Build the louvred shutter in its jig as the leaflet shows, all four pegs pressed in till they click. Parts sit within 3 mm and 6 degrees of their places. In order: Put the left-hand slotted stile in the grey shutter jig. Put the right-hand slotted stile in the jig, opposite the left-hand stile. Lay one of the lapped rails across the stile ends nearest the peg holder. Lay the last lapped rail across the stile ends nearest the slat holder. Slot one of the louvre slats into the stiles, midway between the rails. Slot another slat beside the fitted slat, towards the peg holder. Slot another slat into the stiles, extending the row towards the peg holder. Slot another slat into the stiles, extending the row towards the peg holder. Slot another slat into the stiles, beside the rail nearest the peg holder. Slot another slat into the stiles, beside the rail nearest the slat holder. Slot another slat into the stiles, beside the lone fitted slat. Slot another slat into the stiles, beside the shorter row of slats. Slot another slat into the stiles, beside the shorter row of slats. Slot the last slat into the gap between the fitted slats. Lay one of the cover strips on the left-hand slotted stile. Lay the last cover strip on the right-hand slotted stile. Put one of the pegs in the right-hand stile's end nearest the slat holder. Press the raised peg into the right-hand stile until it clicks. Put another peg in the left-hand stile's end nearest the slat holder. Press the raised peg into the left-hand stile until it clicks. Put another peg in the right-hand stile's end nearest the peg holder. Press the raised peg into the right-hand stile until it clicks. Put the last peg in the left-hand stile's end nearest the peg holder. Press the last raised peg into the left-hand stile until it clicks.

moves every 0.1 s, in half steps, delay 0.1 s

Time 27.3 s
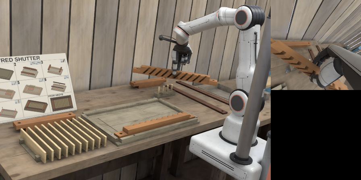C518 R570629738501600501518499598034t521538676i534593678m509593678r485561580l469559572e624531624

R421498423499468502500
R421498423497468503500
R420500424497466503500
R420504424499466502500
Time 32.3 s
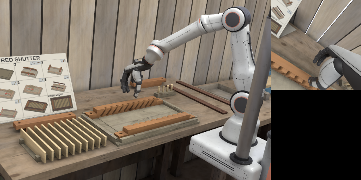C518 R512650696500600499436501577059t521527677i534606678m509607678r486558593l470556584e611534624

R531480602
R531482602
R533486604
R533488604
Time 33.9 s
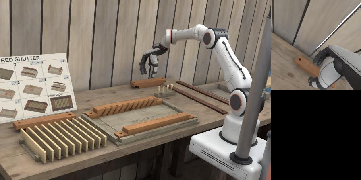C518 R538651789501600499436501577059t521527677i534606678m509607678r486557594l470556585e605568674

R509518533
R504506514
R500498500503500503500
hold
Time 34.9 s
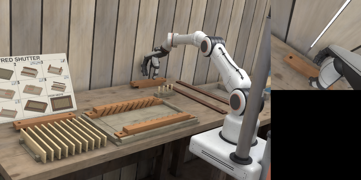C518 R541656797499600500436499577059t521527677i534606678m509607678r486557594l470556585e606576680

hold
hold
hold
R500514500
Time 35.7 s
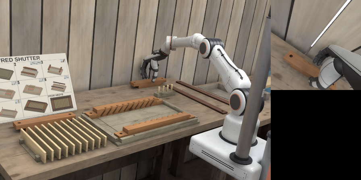C518 R540662798500600500437500578059t521527677i534606678m509607678r486557594l470556585e605579681

R501524498
R501514498
hold
hold
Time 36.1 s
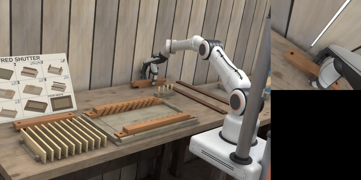C518 R541667798500600500437500577059t521527677i534606678m509607678r486557594l470556585e605581682

Rt500503500i500497500m500497500
Rt500509500i500491500m500492500
Rt500512500i500488500m500488500
Rt500511500i500487500m500488500
Rt500501500i499499500m500498500
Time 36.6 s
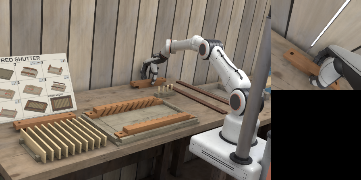C518 R541666798500600500437500578043t521534677i534598678m509599678r486557594l470556585e605581682

Rt502514496i498494497m500496497r500500498l500500498
Rt503530491i498487496m500489495r500500496l501500496
Rt504540486i498480494m499483493r500500496
Rt504538487r500500496l501501496
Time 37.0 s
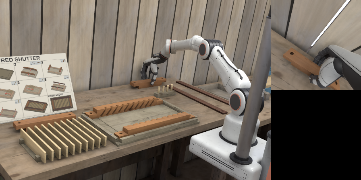C518 R541667798500600500437500577040t521536676i534597678m509597677r486557592l470556583e605581682

Rt504539487i497478494m499481493r500500496l501501496
R500492497r500501496
R500472497r500501496l500501497
R501450493500502500500r500501496l500501497
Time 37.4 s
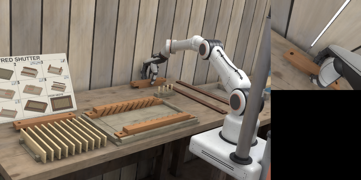C518 R541666798500600500437500578039t521537676i534597678m509597677r486557586l470557578e605581682

R508440475501510498500
R513440456501518498500r500501496l500501497
R516442440500524500500
R519444435498526499500
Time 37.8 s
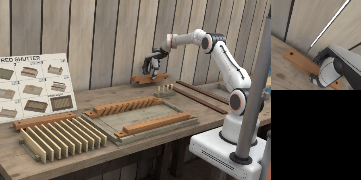C518 R542655794500600501443499582039t521537676i534596678m509597677r486558582l469558575e606569676

R518446432498526499500r499502499l500501499
R519448435500526497500
R519450435500526497500
R517450433497526497500
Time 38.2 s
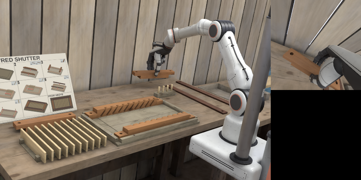C518 R546644780499600501461499592039t521537676i534596678m509597677r486560580l469559573e609552661

R520452430497528497500
R519458427497530497500
R520464423498532499500
R523470420500532497500
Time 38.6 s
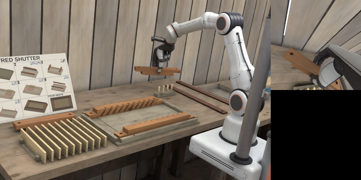C518 R550634765499600501481499598039t521537676i534596678m509597677r486560580l469560573e612542647

R524478413498534496500
R525486411497536497500
R525496411497538497500
R525504411497538497500
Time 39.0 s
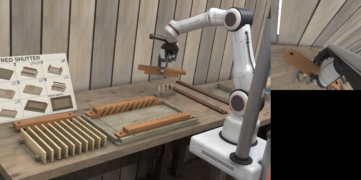C518 R554630746499600501507499600039t521537676i534596678m509597677r486560580l469560573e617535632

R525512411497536497500
R526520410497536497500
R526528410497538497500
R525536408497538497500
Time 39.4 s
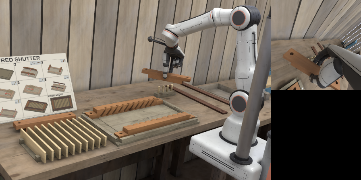C518 R560632727499600502535499594039t521537676i534596678m509597677r486560580l469560573e621532623

R525544408497538497500
R525548411496536499500
R525548414496536499500
R526544417497536497500
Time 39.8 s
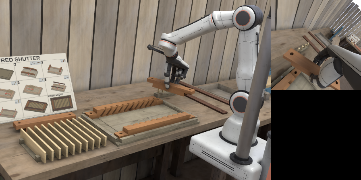C518 R565642707499600502560499580039t521537676i534596678m509597677r486560580l469560573e621531619

R520536433497528497500
R514528449496520499500
R509514474497512500500
R504502493
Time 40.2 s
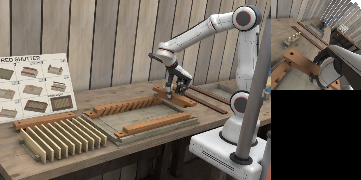C518 R569650693500600501576499565039t521537676i534596678m509597677r486560580l469560573e620531618

hold
hold
R503498500
R503498500498500499500
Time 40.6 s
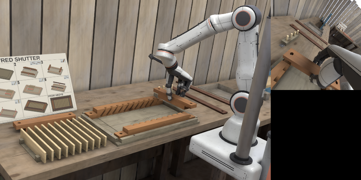C518 R569651692500600501577500564039t521537676i534596678m509597677r486560580l469560573e620531618

R503506500497500500500
R507518501496500502500
R509524502496500502500
R506524500497500500500
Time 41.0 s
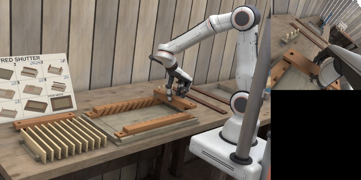C518 R570653692500600499577501564039t521537676i534596678m509597677r486560580l469560573e619531619

R502518501
R500510500
R500506500502500501500
R501510498505500504500
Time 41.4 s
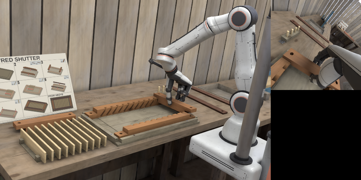C518 R570658692500600497577502564039t521537676i534596678m509597677r486560580l469560573e617532620

R503514497505500504500
R503520497
R503518497
hold
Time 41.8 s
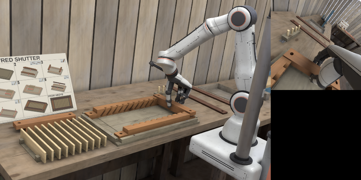C518 R570662692498600500577502564039t521537676i534596678m509597677r486560580l469560573e616532621

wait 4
R502500501
R503502503
hold
hold
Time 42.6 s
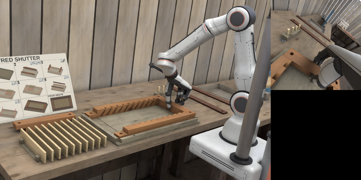C518 R570663692498600500577502564039t521537676i534596678m509597677r486560580l469560573e615532621

hold
R503502500t502521494i499489497m499491497
Rt500501500i500499500m500499500
Rt500499500i500501500m500501500
Rt500499500i500502500m500502500
Rt500499500i500502500m500502500
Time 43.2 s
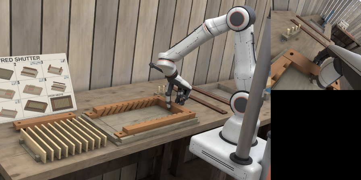C518 R570663692498600500577502564043t521534677i534598678m509598678r486560580l469560573e615532621

Rt500498500i500503500m500503500
Rt501493500i500508500m500507500r500499502l501498503
Ri500510500m500506500r500497509l500498504
Rt501496500i500509500l501497508
Ri500506500r500499504l501499504
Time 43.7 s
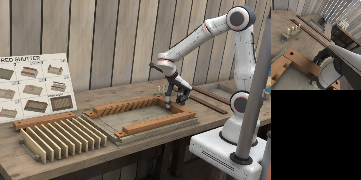C518 R570663692498600500577502564055t521528677i534604678m509604677r486559583l469558575e615533621

R501488498r500500503l501500502
R500464500502498501500t500501500i500498500m500501501r500500503l501500502
R481450495502490501500t500499500m500502500l500500502
R452456483500480500500m500501500r500500503l500500502
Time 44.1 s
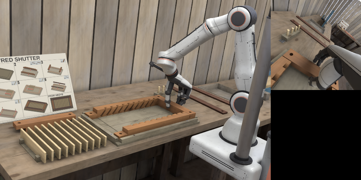C518 R570660692498600500577502564059t522527677i534609678m509606678r486557590l469557580e617532620

R431470473500470500500r500500503l500500502
R421476470500466500500l501500502
R418478470500466500500
R420480471500464500500l501499501
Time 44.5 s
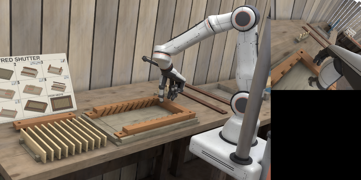C518 R556652687498600500562501578059t521526677i534607678m509607678r486557593l469556583e618531617

R421482473500464500500l500499501
R420482471499464502500
R418486470499464502500
R421490470500466503500
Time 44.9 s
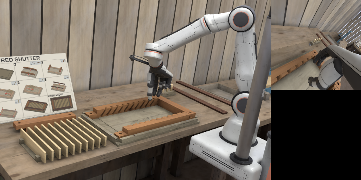C518 R538648680500600500539500592059t521526677i534607678m509607678r486557594l469555584e614532616

R421492473500466503500
R420494471499464502500
R420498471499464502500
R420500471500464503500
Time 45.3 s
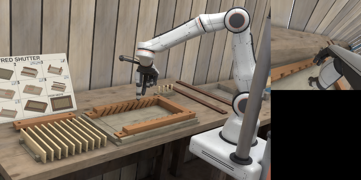C518 R520646674500600500513500599059t521526677i534607678m509607678r486557594l469555584e609533615

R420502471499466504500
R420504471497466503500
R420506471499464502500
R422508471500464503500
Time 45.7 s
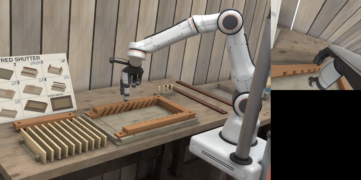C518 R502647667500600500486500599059t521526677i534607678m509607678r486557594l469555584e602536615

R422512471500466503500
R421512473499466502500
R423512474497466503500
R424512472499466504500
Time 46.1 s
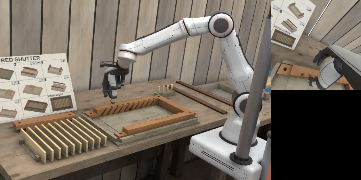C518 R484650661502600500460500592059t521526677i534607678m509607678r486557594l469555584e593540615

R433510474499470504500
R449506480499476504500
R471502491500486503500
R490500497
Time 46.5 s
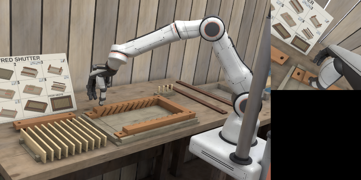C518 R469652655501600500441501581059t521526677i534607678m509607678r486557594l469555584e586545616

R499498502
R503498503499500502500
hold
R503498500499500502500
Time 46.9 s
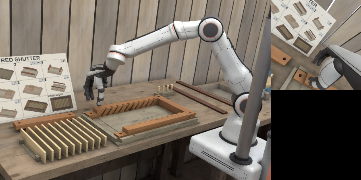C518 R467653655501600500439500579059t521526677i534607678m509607678r486557594l469555584e585546616

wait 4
R503496500
hold
hold
hold
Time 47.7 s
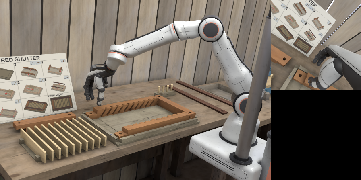C518 R467652655500600500439500579059t521526677i534607678m509607678r486557594l469555584e585545616

B500503500
B500512500
B500524500
B500536500
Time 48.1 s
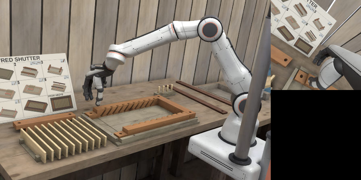C518 R465652653500600499439500579059t521526677i534607678m509607678r486557594l469555584e583545615

R501498498 B499547500
B499555500
B500560500
B500562500
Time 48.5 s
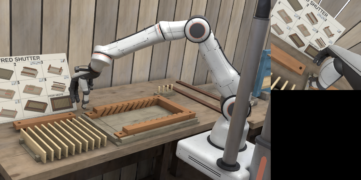C518 R449652639500600499439500579059t521526677i534607678m509607678r486557594l469555584e569545602

B499562500
B499558501
B500554501
B500546500
